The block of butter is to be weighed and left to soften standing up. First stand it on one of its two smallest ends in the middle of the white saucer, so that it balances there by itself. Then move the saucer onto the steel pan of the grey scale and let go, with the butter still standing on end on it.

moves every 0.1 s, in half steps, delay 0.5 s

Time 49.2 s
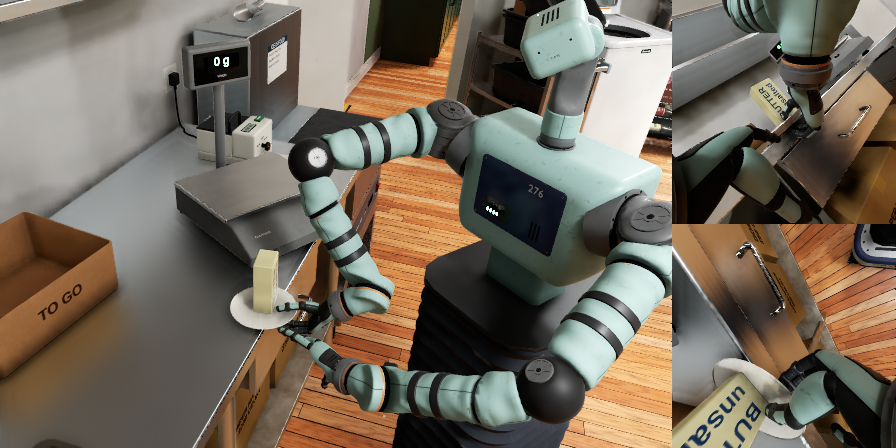C532 R487700476400493501493600500018t512524604i518555605m504554606e498623502 L503709451463582543567556451081t513511603i519401600m503374589e588650389

R501498502t500504500i500495500m501500500 L489498512
Rt500504500i500499500m500501500 L490500514
Rt500504500i500501499m500501499 L488500515
Rt501500500i500497500m500499500 L487498513
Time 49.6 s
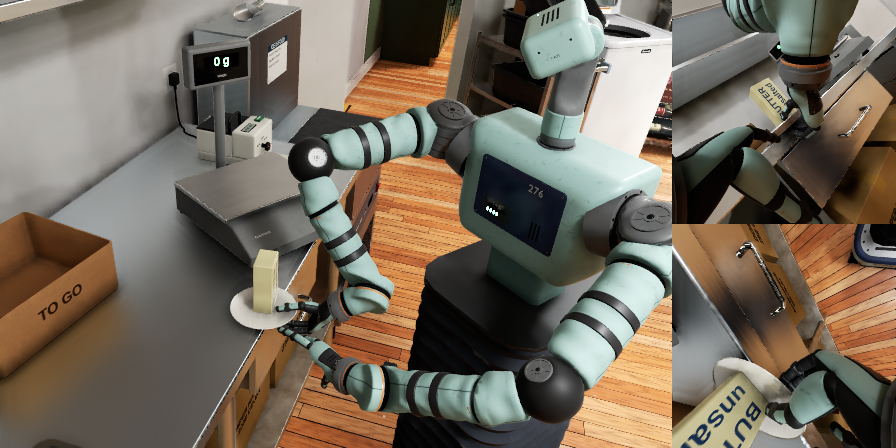C532 R486700475400493501493600500013t512526604i518552605m503551605e498623502 L503710452463582543567556451081t513511603i519401600m503374589e588650389

Rt501510496i499490497m500495498 L489498512
Rt502520491i499483493m500491496 L492498509
Rt503527486i498479490m500490495 L494498508
L496498506
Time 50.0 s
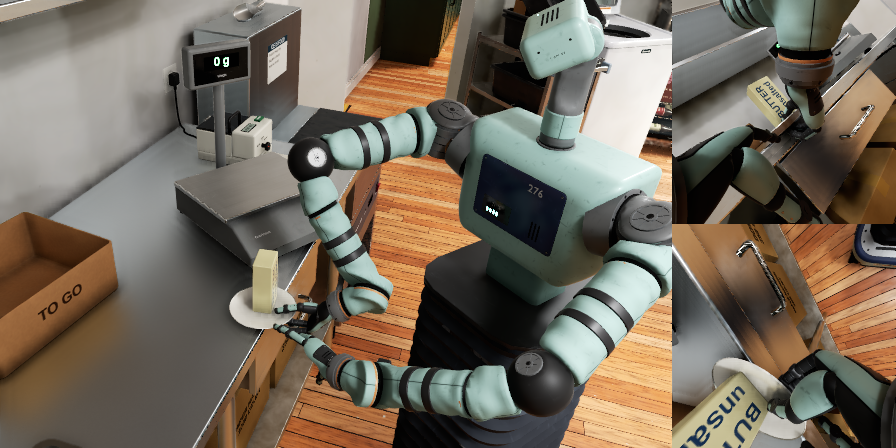C532 R486700476400493501493600500008t513530605i518550606m504551606e498623502 L500710454463582543567556451081t513511603i519401600m503374589e585650392

Rt503526487 L496498506
L497498505
L499498504
hold
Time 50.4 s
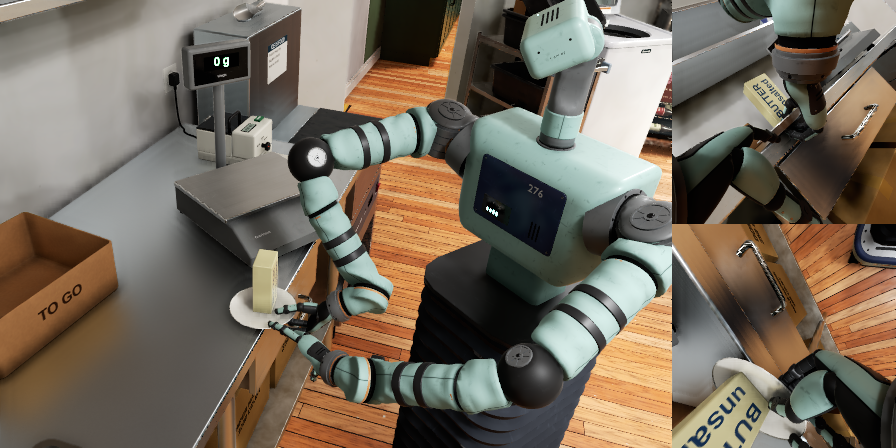C532 R486700476400493501493600500004t513532604i519548605m503548605e498623502 L497711456463582543567556451081t513511603i519401600m503374589e583650395

hold
hold
hold
R503494501499500504500 L504494499
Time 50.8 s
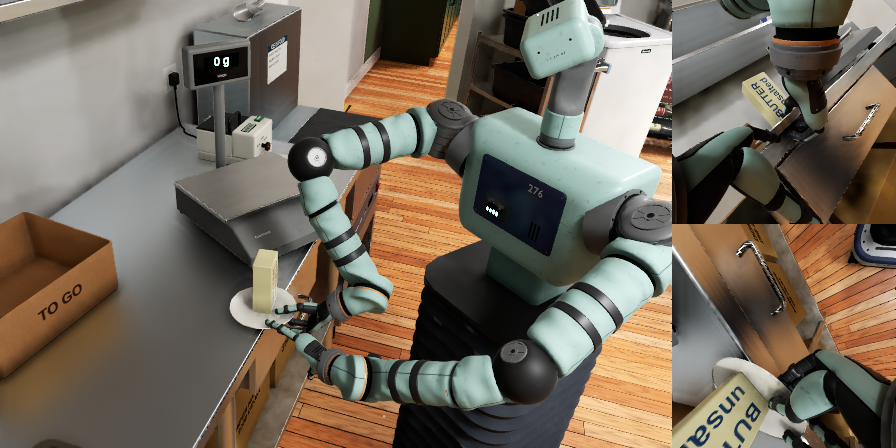C532 R486700476400493501493600500003t513532604i519548605m503548604e498623502 L496711458463582543567556451081t513511603i519401600m503374589e581650397

R503494501500500506500
R502492499500500506500 L503494501
R502492499500500506500 L503492501
R504492499500500506500 L503492501
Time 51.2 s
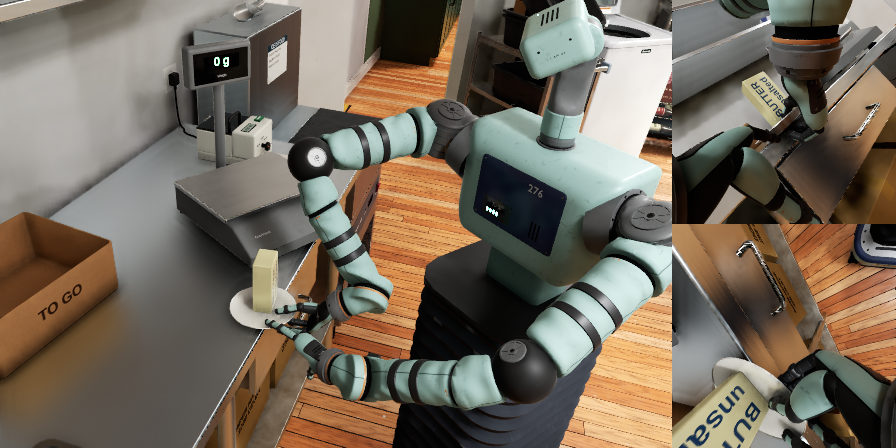C532 R486700476400493501493600500003t513532604i519548605m503548604e498623502 L496711458463582543567556451081t513511603i519401600m503374589e581650397

L503494501
R503494501501500504500 Lm501501501
hold
L504496501
